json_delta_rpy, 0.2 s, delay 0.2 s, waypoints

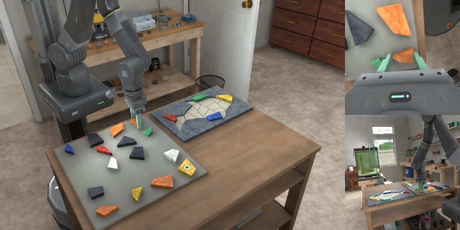R 444 75 29, 0 0 -100, -96 26 0, 60. Base. Camera 1300 -426 719, -65 52 -56, 64 77 -3

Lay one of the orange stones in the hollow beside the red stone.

{"arm": {"position": {"x": 0.7, "y": 2.3, "z": 20.3}, "rotation": {"roll": -0.2, "pitch": 0.3, "yaw": 0.7}, "grip": 0.45}, "base": {"forward": 0.1, "left": -0.3, "turn_left": 0.0}}
